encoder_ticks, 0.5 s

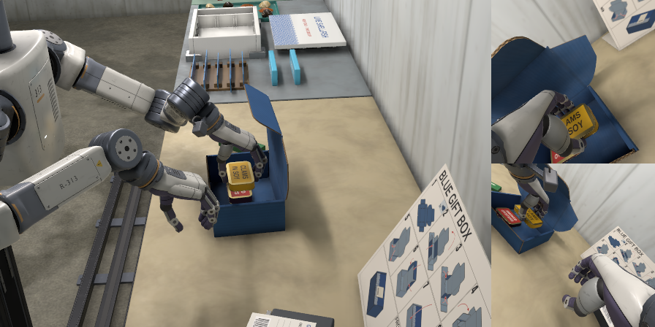R joints 66 84 -64 136 66 -58 37, 448 -271 172, 8 3 -100, 94 34 9, 32, tips 15 23 124, 21 71 125, 4 71 125, -12 71 121, -27 73 109. L joints 55 11 -58 105 20 -108 65, 543 -6 116, 0 1 -100, -100 -9 0, 53, tips 15 -11 124, 21 -79 126, 4 -80 125, -13 -80 121, -27 -90 109. Torso joints 651. Base. Camera 565 -1289 843, -1 88 -48, 100 -2 -4
2803,3004,1321,3590,2803,1387,2470,32,15,23,124,21,71,125,4,71,125,-12,71,121,-27,73,109,2670,2170,1393,3244,2273,822,2785,53,15,-11,124,21,-79,126,4,-80,125,-13,-80,121,-27,-90,109,651,0,0,2048

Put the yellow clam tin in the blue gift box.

2803,3005,1321,3590,2803,1388,2470,32,15,24,124,21,71,125,4,70,125,-12,71,121,-27,73,109,2676,2170,1380,3232,2280,839,2801,38,14,-29,122,21,-69,124,4,-74,124,-12,-77,121,-27,-90,109,651,0,0,2048
